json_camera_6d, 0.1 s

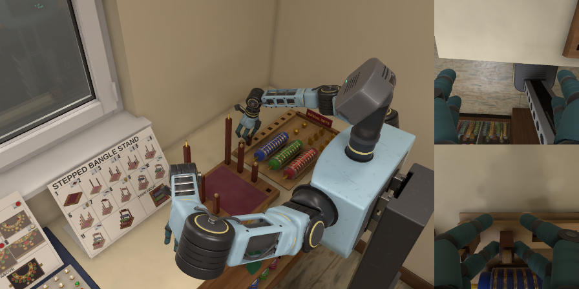R 129 -42 1705, -12 65 75, 69 -49 54, 30, tips 19 -23 131, 19 23 131, -19 15 129, -19 -15 129. L -84 245 1106, 0 75 66, 65 -51 57, 112, tips 19 66 131, 19 -66 131, -19 -66 131, -19 66 131. Base. Camera 1174, 0 -75 -66
{"right": {"position": [0.129, -0.042, 1.705], "rotation": [-0.715, -0.581, 0.389, 0.688, -0.488, 0.537], "gripper": 0.030, "thumb": [0.019, -0.023, 0.131], "index": [0.019, 0.023, 0.131], "middle": [-0.019, 0.015, 0.129], "ring": [-0.019, -0.015, 0.129]}, "left": {"position": [-0.084, 0.245, 1.106], "rotation": [-0.763, -0.428, 0.485, 0.647, -0.508, 0.568], "gripper": 0.112, "thumb": [0.019, 0.066, 0.131], "index": [0.019, -0.066, 0.131], "middle": [-0.019, -0.066, 0.131], "ring": [-0.019, 0.066, 0.131]}, "base": [0.000, 0.000, 0.000]}

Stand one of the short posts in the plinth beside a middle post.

{"right": {"position": [0.129, -0.045, 1.703], "rotation": [-0.715, -0.581, 0.389, 0.688, -0.488, 0.537], "gripper": 0.030, "thumb": [0.019, -0.023, 0.131], "index": [0.019, 0.023, 0.131], "middle": [-0.019, 0.003, 0.124], "ring": [-0.019, -0.003, 0.124]}, "left": {"position": [-0.084, 0.245, 1.106], "rotation": [-0.763, -0.429, 0.484, 0.647, -0.508, 0.569], "gripper": 0.112, "thumb": [0.019, 0.066, 0.131], "index": [0.019, -0.066, 0.131], "middle": [-0.019, -0.066, 0.131], "ring": [-0.019, 0.066, 0.131]}, "base": [0.000, 0.000, 0.000]}
